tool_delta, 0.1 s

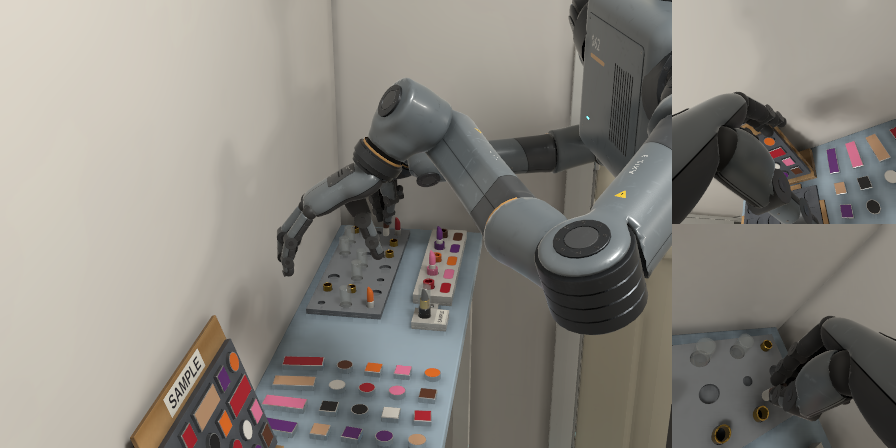R 67 758 1674, 0 100 -1, -45 1 89, 1, tips 18 38 123, 24 54 124, 6 56 125, -13 40 64. L -27 548 1093, 0 100 0, 100 0 6, 96, tips 17 13 122, 29 -106 123, 6 -107 125, -18 -107 121. Base. Camera 821, -2 42 91, 100 4 0

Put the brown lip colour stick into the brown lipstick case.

R451476492500500500499t500509497i500497499m500494497r500500498 L500501500500500500500 B500500500
